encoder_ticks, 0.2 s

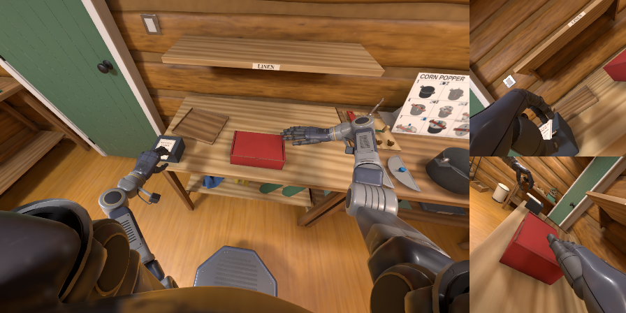R joints 25 59 -18 30 71 -93 -95, 610 -224 78, 5 31 -95, 17 93 32, 28, tips 56 104 75, 26 140 101, 4 153 102, -18 145 97, -40 123 85. L joints 17 -10 30 109 76 -56 -72, 445 345 106, 67 -7 -74, -73 12 -68, 29, tips 15 -24 124, 24 -68 126, 7 -68 125, -10 -40 66, -21 -39 60. Torso joints 584. Base. Head 8 53. Camera 106 10 636, 59 8 -80, 14 -99 0
2329,2719,1844,2387,2851,987,966,28,56,104,75,26,140,101,4,153,102,-18,145,97,-40,123,85,2242,1934,2385,3283,2908,1409,1224,29,15,-24,124,24,-68,126,7,-68,125,-10,-40,66,-21,-39,60,584,0,0,2048,2139,2652

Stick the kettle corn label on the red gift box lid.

2329,2719,1844,2386,2851,987,966,28,56,104,75,27,144,96,4,153,102,-18,145,97,-40,123,85,2273,1952,2423,3249,2931,1395,1209,22,15,-31,123,24,-64,125,7,-64,124,-10,-40,64,-21,-39,58,584,0,0,2048,2137,2652
